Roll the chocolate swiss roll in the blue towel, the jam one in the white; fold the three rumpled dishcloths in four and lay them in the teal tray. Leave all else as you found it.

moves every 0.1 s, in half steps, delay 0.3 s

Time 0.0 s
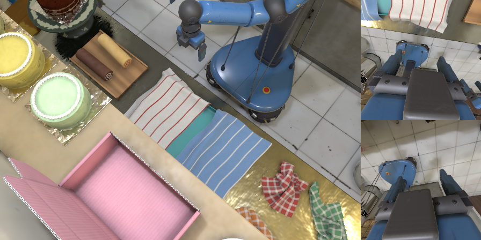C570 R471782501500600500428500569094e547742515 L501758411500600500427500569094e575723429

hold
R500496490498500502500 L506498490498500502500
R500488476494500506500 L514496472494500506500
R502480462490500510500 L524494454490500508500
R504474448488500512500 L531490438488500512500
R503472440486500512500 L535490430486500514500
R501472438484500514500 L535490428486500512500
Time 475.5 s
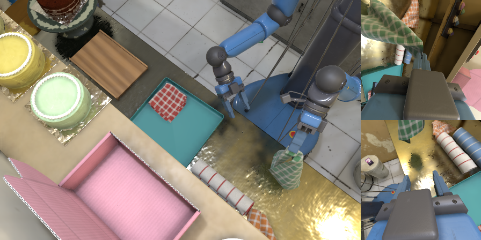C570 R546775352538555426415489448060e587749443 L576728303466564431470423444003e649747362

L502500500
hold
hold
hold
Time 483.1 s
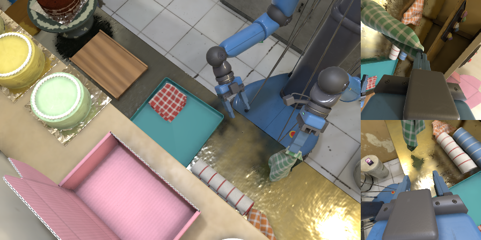C570 R546775352538555426415489448060e587749443 L576728303463564432485424437003e650747362

hold
hold
hold
hold
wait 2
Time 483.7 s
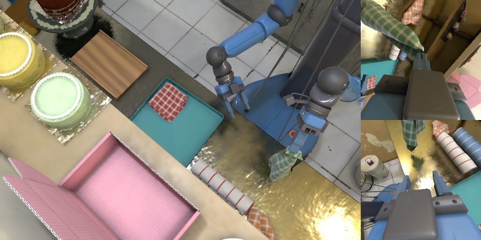C570 R546775352538555426415489448060e587749443 L576728303463564432485424437003e650747362

hold
R512500490498504496497
R522500478496508494500
R532500468494512492500
R538498460492514488489
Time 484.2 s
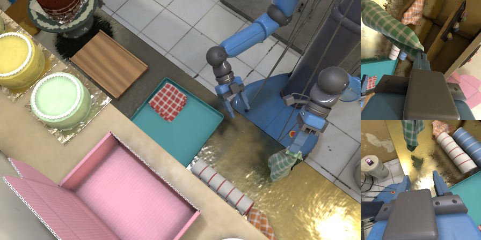C570 R546775351538555426415490449060e587749443 L576728303463564432485424437003e650747362

R542498458492516488500
R540500460492516488494
R536498462492516488500
R534500464492516488497
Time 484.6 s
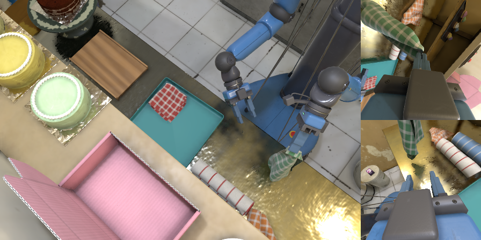C570 R554775343535549420410494457046e590748446 L576728303463564432485424437003e650747362

R532500464490520492500
R530500464490522496496
R528500464490524498500
R524500464492524500497
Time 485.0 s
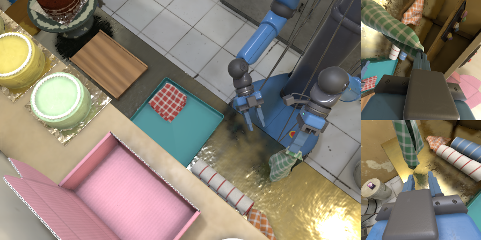C570 R561775335528541413405500469037e592748450 L576728303463564432485424437003e650747362

R520502466492524500500
R518502466490524498497
R518502464492524498500
R516500462492524500500
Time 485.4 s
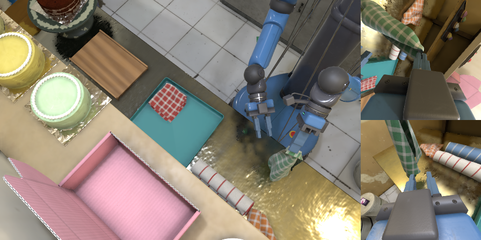C570 R567775327512535407401499487030e591748454 L576728303463564432485424437003e650747362

R512500462492516500500
R508502464
R502504468500502500500
R498504474500502500500
